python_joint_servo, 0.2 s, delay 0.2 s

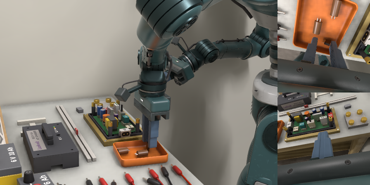R joints 7 30 -60 118 -9 -37 33, 362 27 99, 63 62 -46, 70 -71 1, 0. L joints 58 68 -105 125 -129 63 -67, 275 266 36, 1 -1 -100, 69 -72 2, 27. Torso joints 509. Base. Camera -40 1138 451, 35 -89 -30, -93 -38 3
right.servo_j([0.121, 0.526, -1.047, 2.063, -0.155, -0.653, 0.577])
right.gripper.move(0.000)
left.servo_j([1.019, 1.179, -1.828, 2.186, -2.249, 1.097, -1.173])
left.gripper.move(0.027)
torso.move(0.509)
base.move(0.000, 0.000, 0.000)

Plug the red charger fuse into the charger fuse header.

left.servo_j([1.066, 1.223, -1.796, 2.255, -2.191, 1.155, -1.192])
